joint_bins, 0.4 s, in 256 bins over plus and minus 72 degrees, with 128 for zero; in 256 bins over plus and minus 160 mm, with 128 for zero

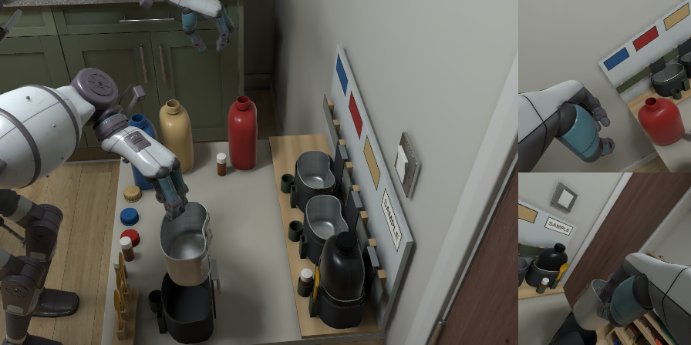R joints 154 62 -124 137 -134 99 -68, 635 -337 287, 26 -23 -94, 70 -62 35, 0, tips 22 48 153, 29 68 154, 5 69 154. L joints 122 65 -83 133 53 -84 75, 652 227 283, 16 2 -99, -98 -11 -16, 23, tips 21 -36 153, 29 -80 155, 5 -80 155. Torso joints 416. Base. Camera 817 -1059 1102, -2 71 -70, 100 4 1

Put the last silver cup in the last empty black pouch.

112 132 125 132 109 125 133 0 128 128 128 128 128 128 128 128 128 128 128 128 128 128 128 128 50 128 128 128 128 128 128 128 128 128 128 128 128 128
